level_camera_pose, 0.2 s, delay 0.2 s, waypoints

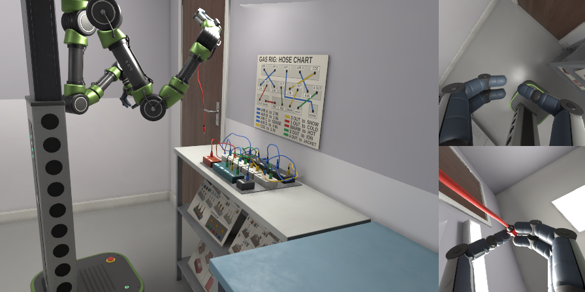R -82 -200 1598, -38 -62 69, -72 -27 -64, 3, tips 0 -11 128, 12 11 130, -12 8 130. L -498 276 1942, -9 94 33, 87 24 -44, 16, tips 0 17 130, 12 -16 131, -12 -16 130. Base. Camera 1334, 1 24 97, 100 -3 0
R480450649462438569428473436003t500500500i500500500m500500500 L376569735491594533587524456016t500500500i500500500m500500500 B500500500

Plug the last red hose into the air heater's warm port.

R480450649462439569428473436000t500504497i500494496m500495496 L376569735491594533587523456016i500501500m500501500
